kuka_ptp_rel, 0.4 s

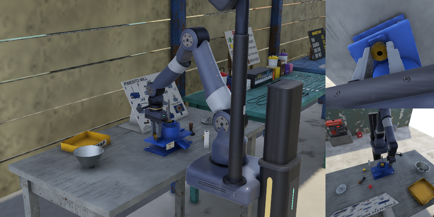R joints 2 36 97 -1 47 -85, 476 -19 96, 0 -1 -100, 99 -12 1, 25. Torso joints 520. Base. Camera -799 1441 817, 62 -73 -29, -77 -64 -1

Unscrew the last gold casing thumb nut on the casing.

PTP_REL {A1 -0.01, A2 -0.01, A3 0.01, A4 -0.03, A5 -0.01, A6 -0.25}
GRIP(37.3)
